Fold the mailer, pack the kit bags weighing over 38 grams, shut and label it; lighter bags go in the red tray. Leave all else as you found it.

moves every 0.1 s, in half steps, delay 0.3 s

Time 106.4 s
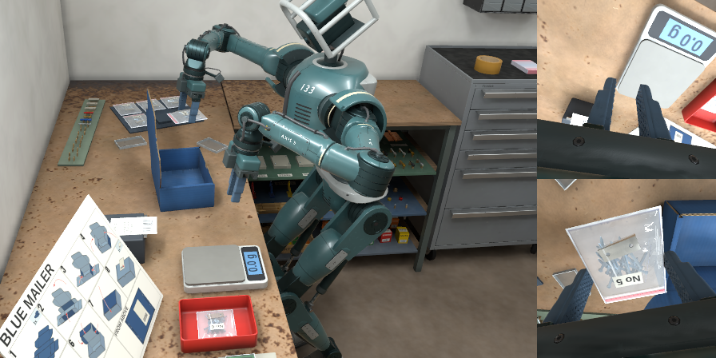C530 R444690672485598491550500413081e464647750 L491688549481598492537500407024e567648519

B504537583
B504537582
B504536580
B504534578
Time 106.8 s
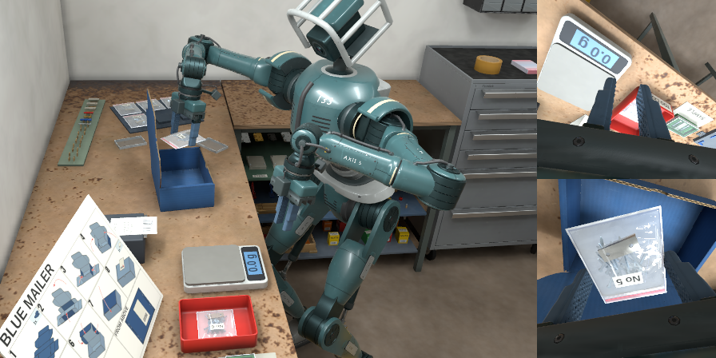C530 R446690635487598488567500426081e449647710 L518688525483598489555500416024e604648511

B504533575
B504531570
B503529564
B503526558
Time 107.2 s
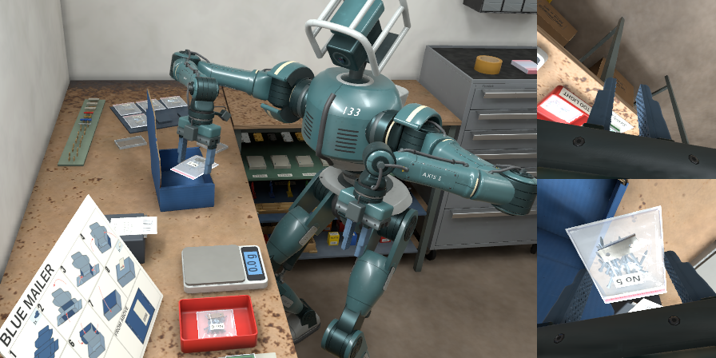C530 R462690588490598485585500447081e444647667 L560688502486598485576500435024e642648511

B503523552
B503519545
B502515536
B502512527
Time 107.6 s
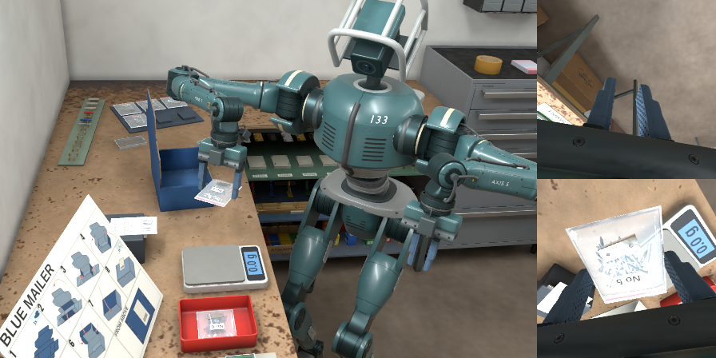C530 R480690559493598484593500464081e447647632 L594688493489598482587500451024e672648518

B502508518
B501504509
hold
hold
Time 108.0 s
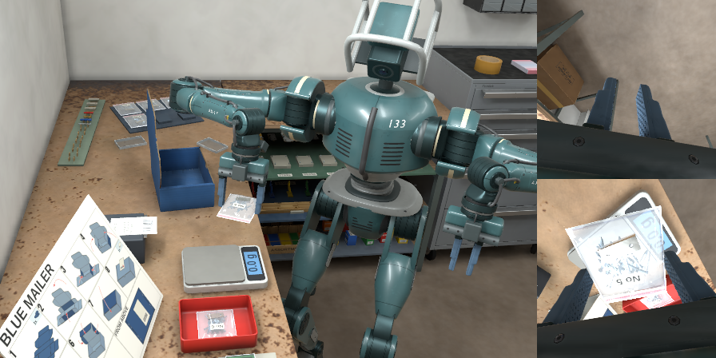C530 R493690544495598483597500475081e452647613 L614688491492598481592500461024e689648525

hold
hold
hold
R496502496500496500500
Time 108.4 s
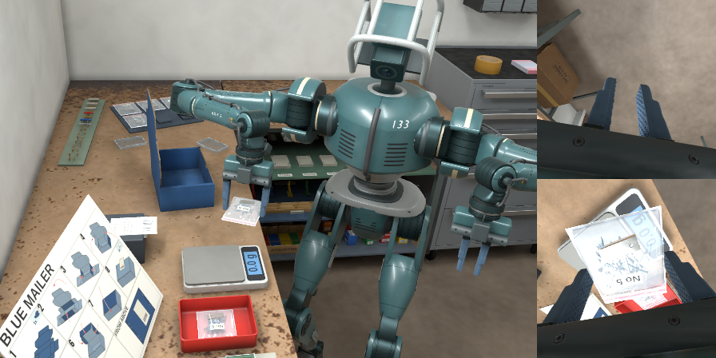C530 R495690542496598483597500477081e453647610 L617688491492598481593500462024e691648526

R471510477500480500500
R442520457502462500500
R432530449502454500500
R438538453500456500500
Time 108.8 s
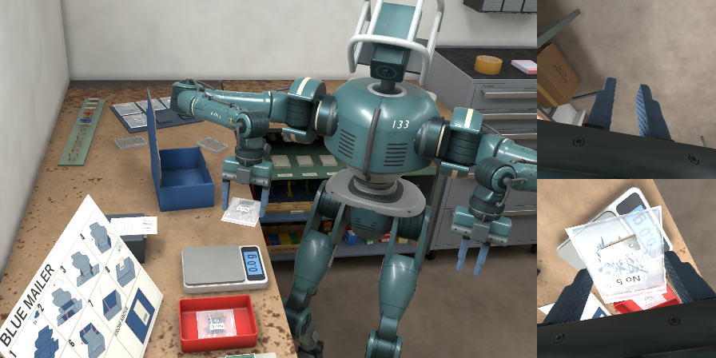C530 R494690541496598482598500480081e453647610 L617688491492598481593500462024e691648526

R456552466500468500500
R473568479500480502500
R488580491500490502500
R496584496e500522498
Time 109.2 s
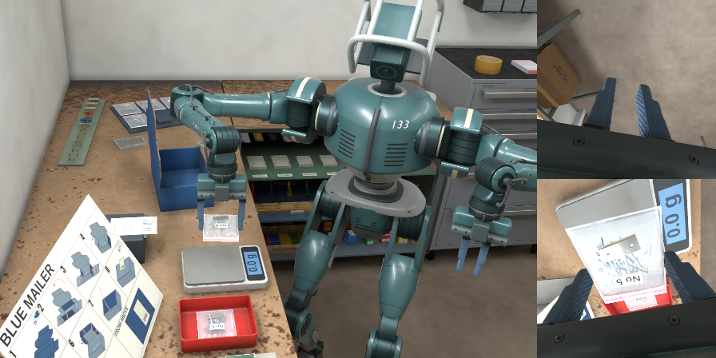C530 R481697531502599483599499511081e453651610 L617688491492598481593500462024e691648526

R500572500e500516500
R500554500
R500528502
hold
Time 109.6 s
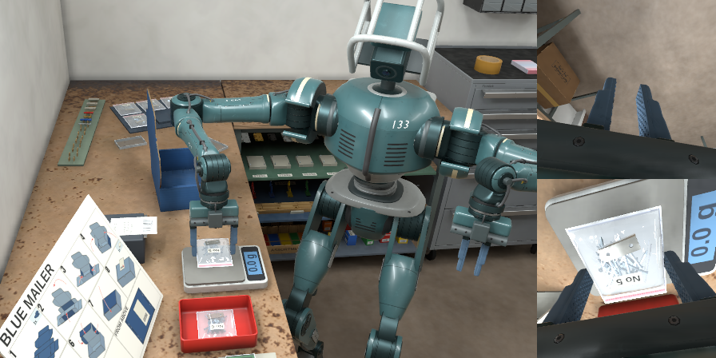C530 R478714529503599484599500517081e453656608 L617688491492598481593500462024e691648526

R500502500498500500500
hold
hold
R502496500500500502523
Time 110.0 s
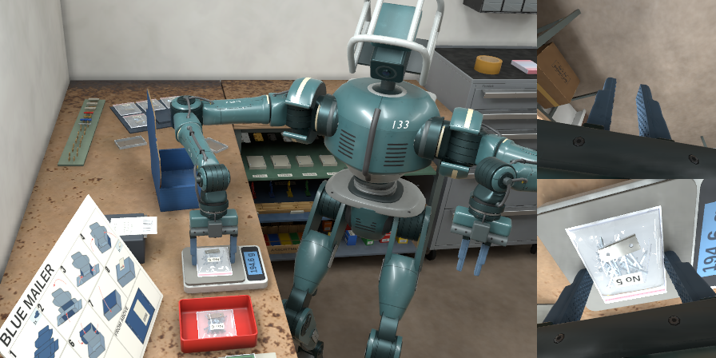C530 R478719529503599483599500517081e453658609 L617688491492598481593500462024e691648526

R502490500
R500490498500500500500
R498494500
hold
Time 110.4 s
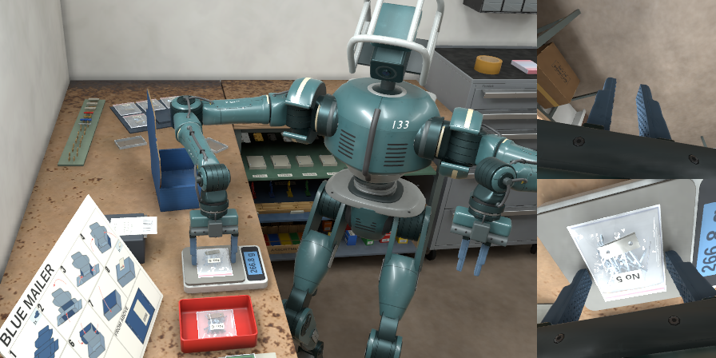C530 R478719529503598483599500517088e453658609 L617688491492598481593500462024e691648526

hold
hold
hold
hold
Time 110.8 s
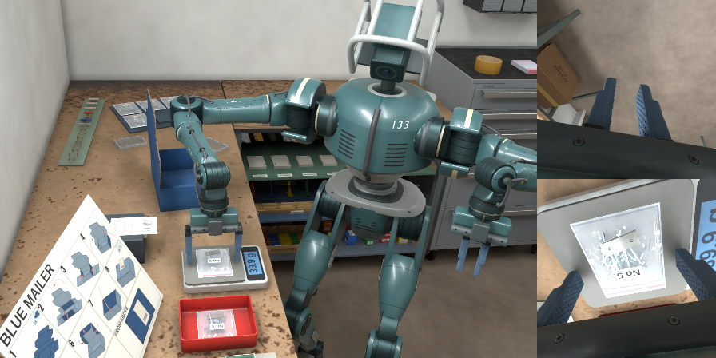C530 R478718529503598483599500517104e453657609 L617688491492598481593500462024e691648526

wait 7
R500508500500500500474
R500514500
hold
hold
hold
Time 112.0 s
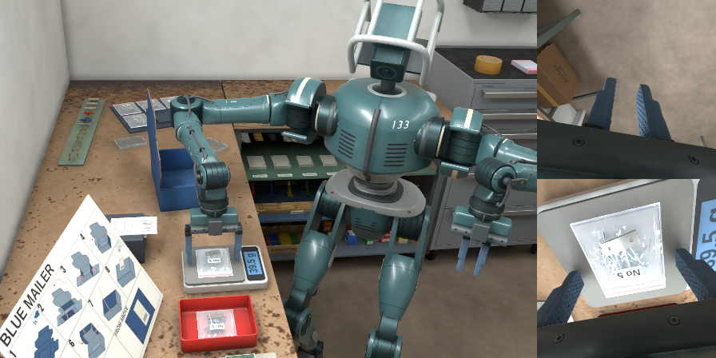C530 R478718529503598483599500517100e453657609 L617688491492598481593500462024e691648526

R498496500
R498460500500500500496
R500418500
R508404496500504500500
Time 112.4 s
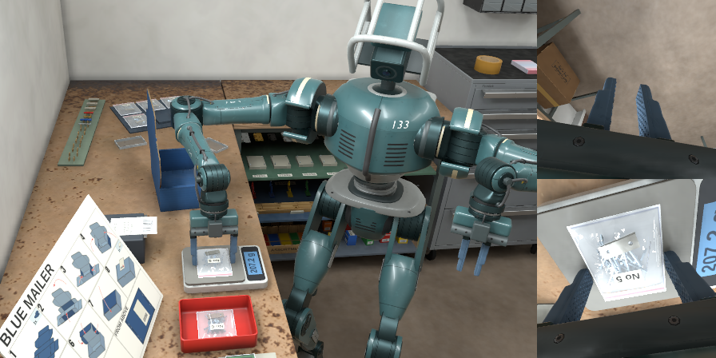C530 R478719529503598483599500517081e453658609 L617688491492598481593500462024e691648526

R520416491500512500500
R539438482500524500500e508470466
R557460473500534500500
R575480467500546500500
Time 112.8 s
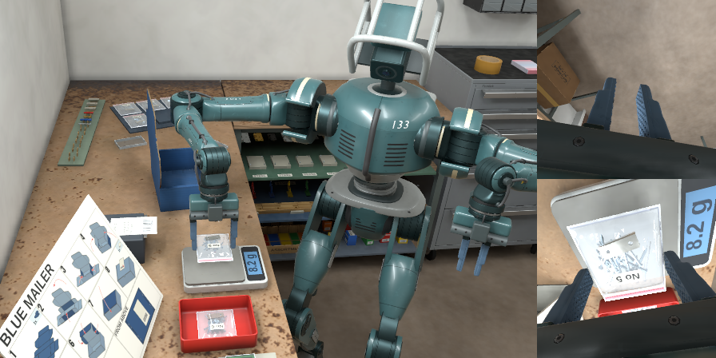C530 R479706529503598483599500516081e453654609 L617688491492598481593500462024e691648526

R588494460500554500500
R594498458500556500500
R594500460498556500500e548484410
R592500462498556498500e554484413
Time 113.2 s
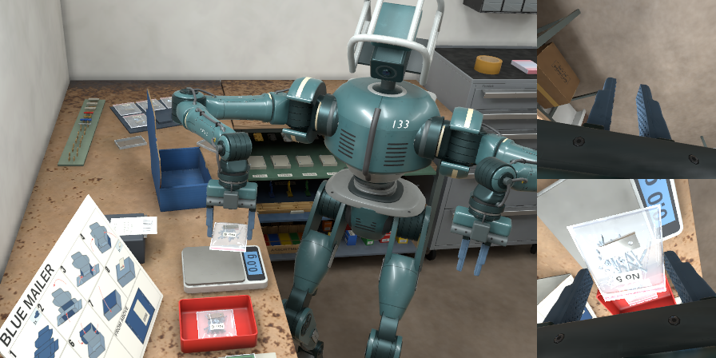C530 R490696523499599483600500492081e456649598 L617688491492598481593500462024e691648526

R586498464498554498500e556488421
R555500477500534498500e540492450
R518500491500512500500
R498498500
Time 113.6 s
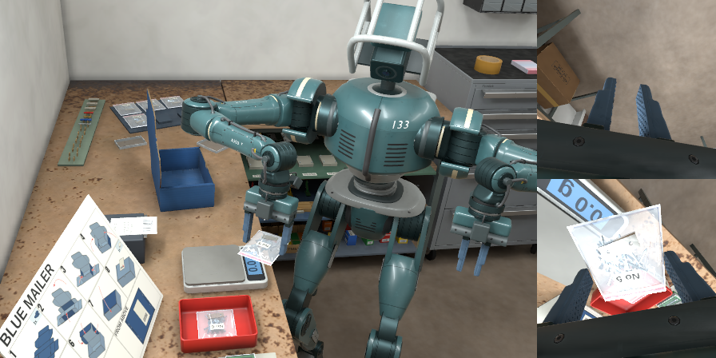C530 R510696515491598485588500452081e466646579 L617688491492598481593500462024e691648526

hold
R500500500 B500499499
B498497493
B495492482
